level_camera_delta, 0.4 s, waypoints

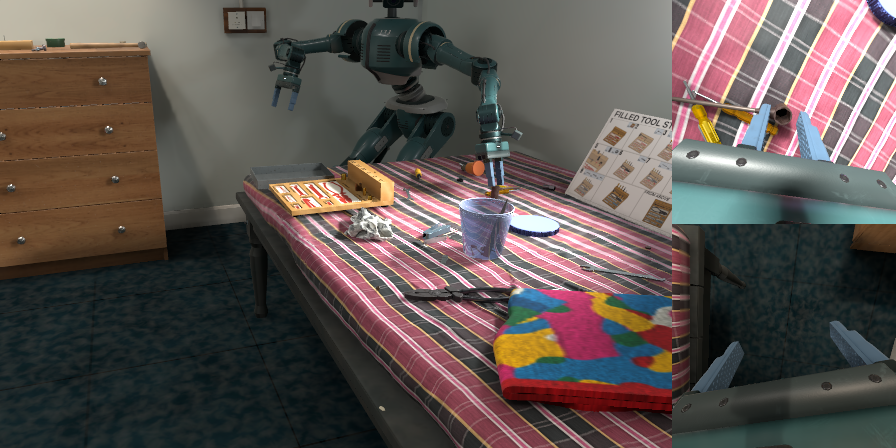R -218 397 2492, -26 94 -21, -63 0 78, 110. L 494 522 1808, 13 95 -29, -78 -9 -62, 34. Base. Camera 575, 0 34 94, 100 0 0

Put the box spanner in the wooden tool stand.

R500500500 L501500501502463503500 B500500500
